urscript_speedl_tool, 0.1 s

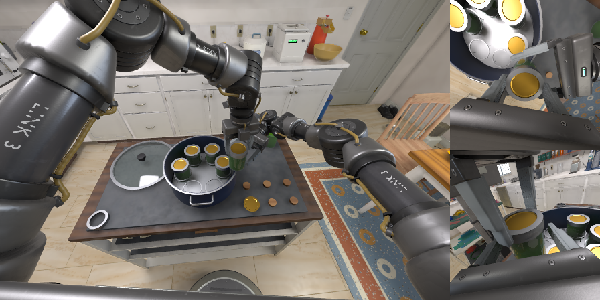R 49 465 405, -66 21 -72, -74 0 68, 91. L 48 428 405, 0 100 0, 96 0 27, 72. Camera 684, 0 73 68, 100 0 0

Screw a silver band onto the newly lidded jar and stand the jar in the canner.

speedl(in_tool([-0.010, -0.004, -0.033, 0.00, 0.00, 0.00]), a=5) # right
rq_move(43) # right
speedl(in_tool([0.001, 0.003, 0.004, 0.00, 0.00, 0.00]), a=5) # left
rq_move(110) # left
